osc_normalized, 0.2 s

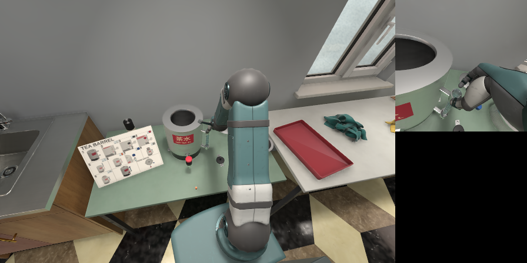R 604 -122 287, 22 25 -94, 78 -63 2, 19, tips 15 23 125, 16 71 125, 6 43 74. Base. Camera 14 148 990, 63 -21 -75, -32 -95 0

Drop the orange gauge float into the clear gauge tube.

[-0.017, 0.006, 0.056, 0.000, 0.000, 0.000, 0.68, -0.001, 0.024, -0.006, 0.000, -0.023, -0.001, 0.000, 0.000, 0.000, 0.000, 0.000, 0.000]
